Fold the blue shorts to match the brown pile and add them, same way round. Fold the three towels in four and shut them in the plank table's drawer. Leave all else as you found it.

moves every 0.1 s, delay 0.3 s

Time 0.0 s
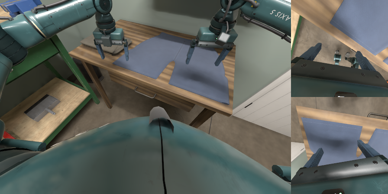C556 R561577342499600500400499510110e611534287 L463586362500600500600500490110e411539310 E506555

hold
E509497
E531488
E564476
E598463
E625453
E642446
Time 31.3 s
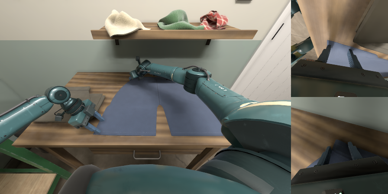C543 R480613422459570559582500557047e550562333 L448616318543590500500500600047e390568252 E473543

hold
R500506500499500499503
hold
R500505500498501500494 L499504500500500500494
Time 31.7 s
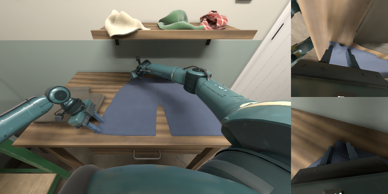C543 R480613422459570559582499557038e550562333 L448616318543590500500500600040e390568252 E473543

R500505500498501500490
hold
R500505500499500499503
R500505500500500499496 L500505500499500501494
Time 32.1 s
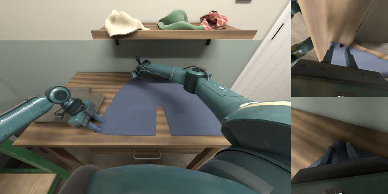C543 R480613422460570559582500557037e550562334 L448616318543590500500500600034e390568252 E473543

R500505500500500500490
R500505500499500500497
R501505501499500500504 L499504500500500500500
R501505501499500499493 L499504500500500500493
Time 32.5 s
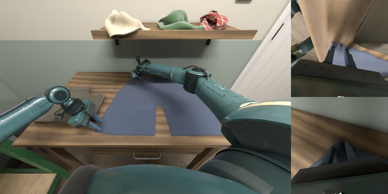C543 R480613422460570559582499557027e550562334 L448616318543591500500500600028e391568252 E473543

R501505501499500499490
R500505500499500499496
R500505500499500500503 L500505500
R500505501499500500492 L500505500500500500495
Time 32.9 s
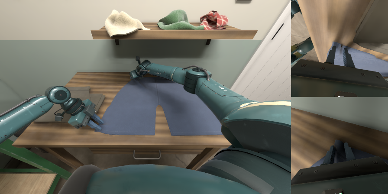C543 R480613422459570559582500557022e550562334 L448616318543590500501500600022e390568252 E473543

R501505501499500500490
R500505500499500499494
R500505500499500499504 L500504500
R500505500500501499494 L500504500499500501493
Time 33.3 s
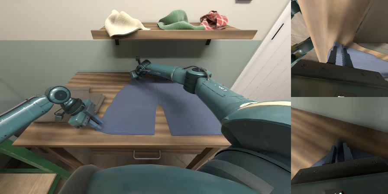C543 R480613422459570558582500557017e549562334 L448616318543590500501500600017e390568252 E473543

R500505500500501500491
R500505500499500500500 L499505500500500500500
R501506501499500500503 L499504500
R501505501499500499497 L499504500500500500497
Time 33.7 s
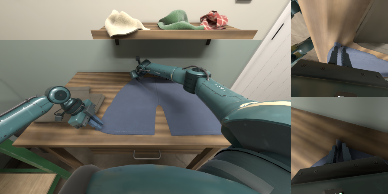C543 R480613422459570559582500557009e550562333 L448616318542591499501500600010e391568252 E473543

R501505500499500499494 L500505500499500501497
hold
hold
L499504499500500500500
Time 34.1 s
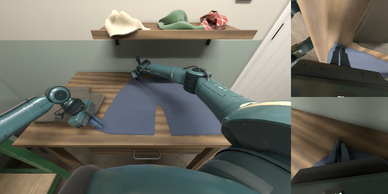C543 R480613422459570559582500557006e550562333 L448616318543590500501500600006e390568252 E473543

hold
R500506501499500499490
hold
R501505500
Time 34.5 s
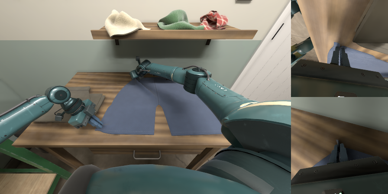C543 R480613422459570559582500557005e550562333 L448616318543590500500499600006e390568252 E473543

L499505499
hold
hold
hold
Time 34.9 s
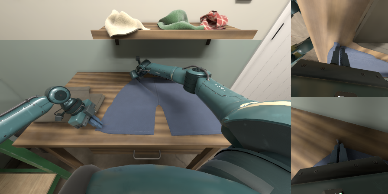C543 R480613422459570558582500557004e550562333 L448616318543590500500499600006e390568252 E473543

hold
hold
L500504499
hold
L499505499
hold
hold
L500504499
hold
R500506501 L499505499
hold
R500505500
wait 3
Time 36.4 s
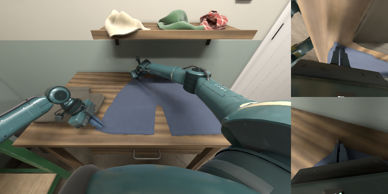C543 R480613422459570558582500557004e549562334 L448616318543590500500499600006e390568252 E473543

L500504499
hold
L499505499
hold
hold
L500504499
hold
L499505499
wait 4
R500506501
hold
hold
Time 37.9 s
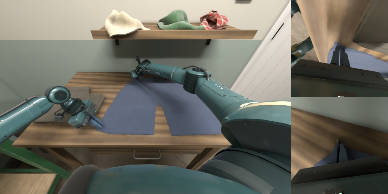C543 R480613422459570558582500557004e549562333 L448616318543590500500499600006e390568252 E473543

R501505500
hold
hold
R500506501 L499504499
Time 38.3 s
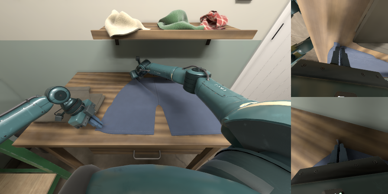C543 R480613422459570558582500557004e550562334 L448616318543590500500499600006e390568252 E473543

hold
hold
R500505501 L500505499
hold
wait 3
